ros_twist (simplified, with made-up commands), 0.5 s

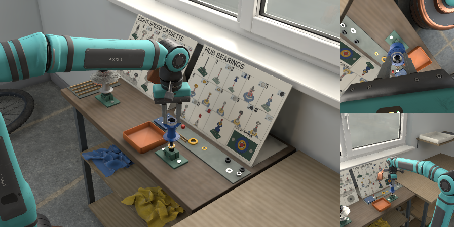R 563 -36 162, 0 0 -100, -89 45 0, 33. Camera -57 -912 873, 48 69 -54, 82 -58 0

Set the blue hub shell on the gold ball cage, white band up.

twist: {linear: {x: 0.000, y: 0.001, z: -0.030}, angular: {x: 0.00, y: 0.00, z: 0.00}}
gripper: {position: 0.023}
